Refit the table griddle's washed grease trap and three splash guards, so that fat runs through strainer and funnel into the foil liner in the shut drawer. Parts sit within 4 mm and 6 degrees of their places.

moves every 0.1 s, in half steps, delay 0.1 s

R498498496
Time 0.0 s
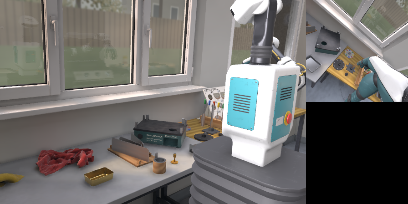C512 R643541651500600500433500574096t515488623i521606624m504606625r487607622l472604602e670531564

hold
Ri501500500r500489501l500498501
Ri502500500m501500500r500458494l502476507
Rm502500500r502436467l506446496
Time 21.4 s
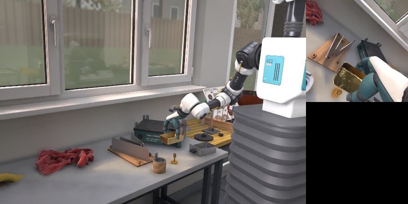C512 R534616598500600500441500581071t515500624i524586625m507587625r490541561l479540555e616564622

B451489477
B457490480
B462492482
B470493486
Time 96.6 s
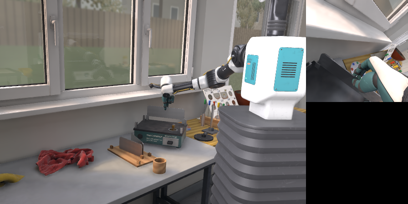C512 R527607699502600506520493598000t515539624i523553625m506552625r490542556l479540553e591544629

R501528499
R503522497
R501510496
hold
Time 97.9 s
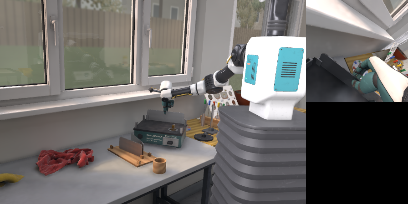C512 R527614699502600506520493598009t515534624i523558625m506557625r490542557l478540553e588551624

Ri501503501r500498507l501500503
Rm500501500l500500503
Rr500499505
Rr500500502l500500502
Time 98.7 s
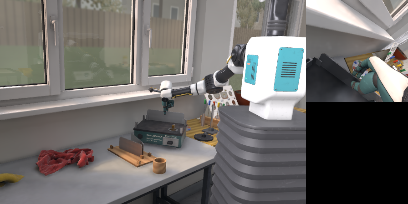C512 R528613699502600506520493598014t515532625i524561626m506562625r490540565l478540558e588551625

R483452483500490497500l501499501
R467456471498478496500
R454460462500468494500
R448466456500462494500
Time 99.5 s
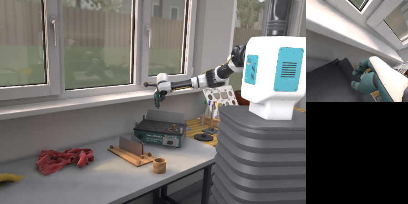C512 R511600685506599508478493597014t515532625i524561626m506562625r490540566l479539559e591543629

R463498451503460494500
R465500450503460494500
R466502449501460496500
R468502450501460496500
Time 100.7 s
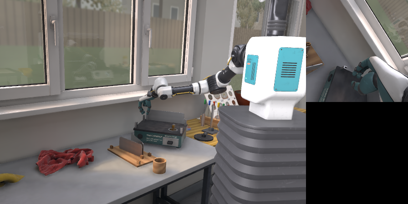C512 R492606656504598520411494545014t515532625i524561626m506562625r490540566l479539559e593552624

R479512450504460498500
R480512451504460498500
R480512451504460498500
R483512451506460500500
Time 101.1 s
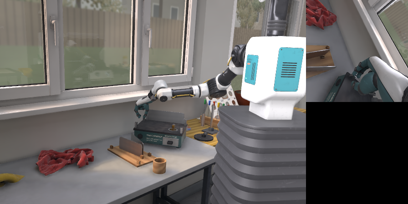C512 R488609646499597524402495517014t515532625i524561626m506562625r490540566l479539559e592556621

R483514451504458501500
R484514449504458501500
R483514451504460501500
R484516449504460501500
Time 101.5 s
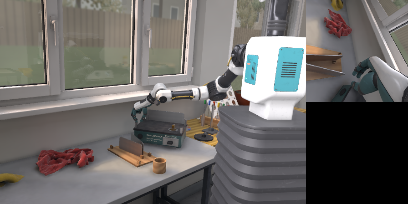C512 R484612638492596526401494491014t515532625i524561626m506562625r490540566l479539559e592559619

R485518452506460500500
R486520451504460501500
R484520449504458501500
R486522451504458501500
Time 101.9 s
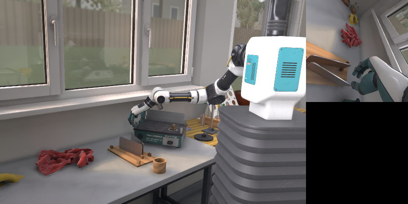C512 R480617627483595525409494460014t515532625i524561626m506562625r490540566l479539559e589564614

R484522449504458501500
R486526451503460503500
R486526451503462503500
R489526456503464503500
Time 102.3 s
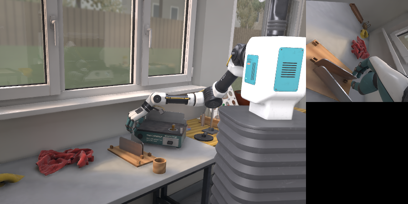C512 R477622618476594522422494438014t515532625i524561626m506562625r490540566l479539559e585567610

R491520463503470503500
R495514473501480501500
R500506486501490501500
R500500494500496500500
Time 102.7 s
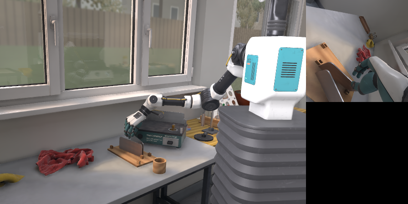C512 R475626611470594518435494424014t515532625i524561626m506562625r490540566l479539559e580570605

R501496499
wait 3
R501498499
hold
R501498499
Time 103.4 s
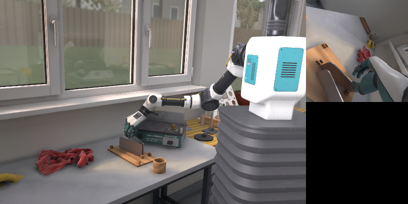C512 R475627611470594518435494424014t515532625i524561626m506562625r490540566l479539559e580569605

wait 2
R503514497
R506530497
R506540497
R501532499501498501500
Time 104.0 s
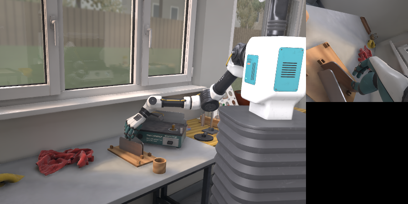C512 R475630611471594518435494424014t515532625i524561626m506562625r490540566l479539559e579570604

R500520497
hold
hold
hold
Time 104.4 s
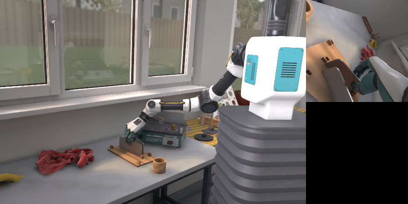C512 R475635611470594518436494423014t515532625i524561626m506562625r490540566l479539559e578571602

Rt500506500i500494500m500496501
hold
Rt500506500i500493500m500495500
Rt500506499i500493499m500494499
Rt500506500m500494500
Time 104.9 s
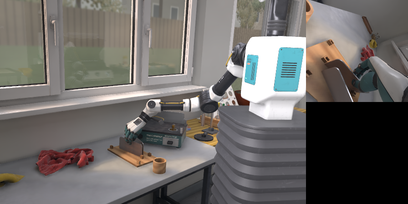C512 R475635611470594518436494423003t515538625i524555626m506557626r490540566l479539559e578571602

Rt500501500i500498500m500495500
Rt500504498i499497499m500500499
Rt501510496i498495498m500498498r500500499l500500499
Rt502516494i498493497m500496497r500500497l500500497
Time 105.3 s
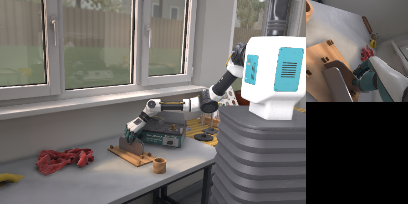C512 R475635611470594518436494423000t515538625i524553626m506554625r490540566l479539559e578571602

Rt502516494i498492497m500494497l501500497
Rr500500497
Rm499494497r500500497l501501498
Rt502514495l501500498
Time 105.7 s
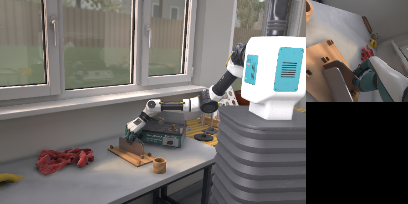C512 R475635611470594518436494423000t515540624i524553626m507554625r490540563l479539556e578571602

Rr500500497l500500498
Rr500501497l500500498
Rl501499500
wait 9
R501478499
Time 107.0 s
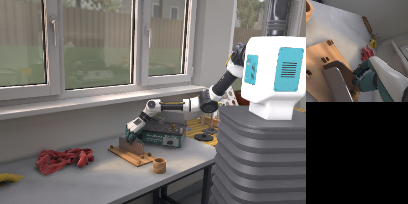C512 R475635611470594518436494423000t515540624i524553626m506554625r490541559l479539554e578571602

R501460499
R501440499
R501430499
R501416499500502500500
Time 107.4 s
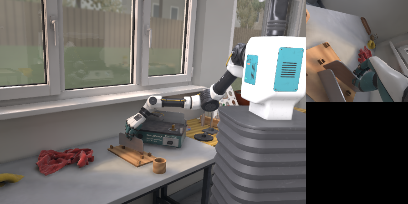C512 R475627611470594518436494423000t515540624i524553626m506554625r490541559l479539554e580570604

R502410504500504500500
R505412524500516500500
R508420549500530500500
R509434563499538501500
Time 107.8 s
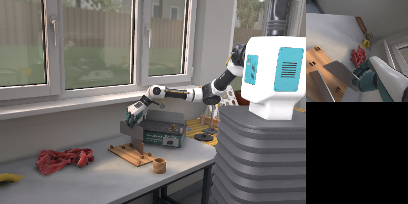C512 R476610615472594521430494429000t515540624i524553626m506554625r490541559l479539554e583563613

R509448569499540501500
R510464570499540501500
R512472575499540501500
R513480576500540500500
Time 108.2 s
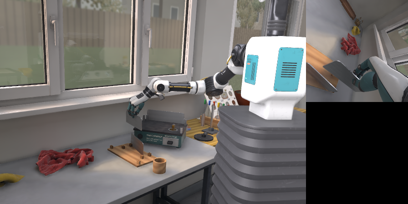C512 R478601630477594527413493451000t515540624i524553626m506554625r490541559l479539554e588554623

R513482576501540501500
R515484577501540501500
R516486579500538503500
R516488579500538503500
